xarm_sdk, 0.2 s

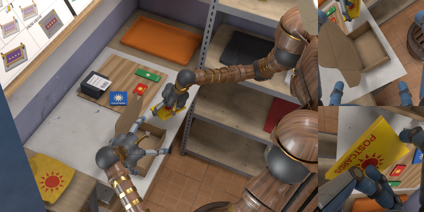R 510 -331 145, 23 -19 -95, 74 -60 30, 0, tips 0 34 117, 81 0 181, 0 -2 161, -82 0 181. L 559 53 314, -20 -72 -67, -98 8 20, 195, tips 0 110 179, 110 0 179, 0 -110 179, -110 0 179. Base. Camera 367 880 1555, 10 -64 -76, -97 -24 7
right.set_servo_cartesian([509.5, -330.5, 144.5, 162.7, -0.1, 51.2])
right.set_gripper_position(0)
right.move_thumb(0.0, 34.1, 117.4)
right.move_index(81.0, -0.2, 181.0)
right.move_middle(0.0, -1.7, 160.6)
right.move_ring(-81.6, -0.3, 180.9)
left.set_servo_cartesian([558.8, 53.3, 314.1, 163.3, -45.7, -82.7])
left.set_gripper_position(850)
left.move_thumb(0.0, 109.7, 178.8)
left.move_index(109.8, 0.0, 178.8)
left.move_middle(0.0, -109.8, 178.8)
left.move_ring(-109.8, 0.0, 178.8)
base.move(0.0, 0.0, 0.0)

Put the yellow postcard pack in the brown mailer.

right.set_servo_cartesian([511.7, -277.0, 141.5, 163.0, -0.2, 59.7])
right.move_thumb(0.0, 34.5, 120.8)
right.move_index(68.6, 0.0, 180.9)
right.move_middle(0.0, -9.7, 155.4)
right.move_ring(-69.1, 0.0, 180.8)
left.set_servo_cartesian([559.4, 53.1, 314.1, 163.4, -45.7, -82.7])
left.move_thumb(0.0, 109.8, 178.8)
left.move_middle(0.0, -109.9, 178.8)
